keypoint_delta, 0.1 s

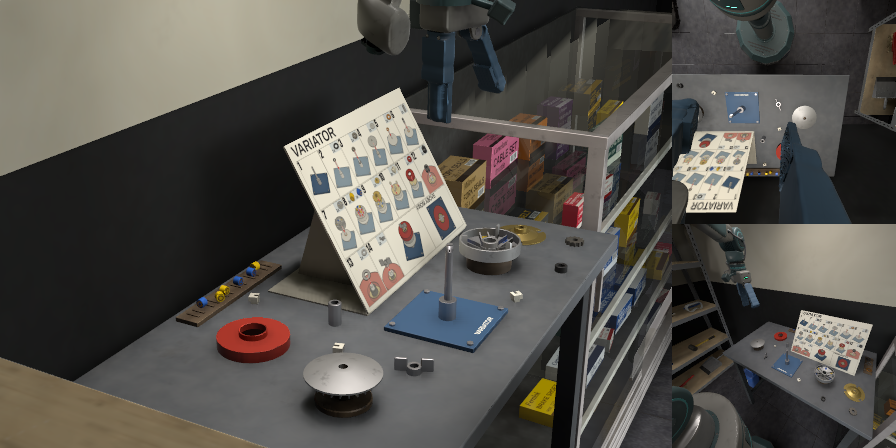R 128 320 1154, 0 100 0, -72 0 -70, 90. Base. Camera 719, 0 38 93, 100 1 0

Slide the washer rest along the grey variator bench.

R495502501502499500502500500 B534529500
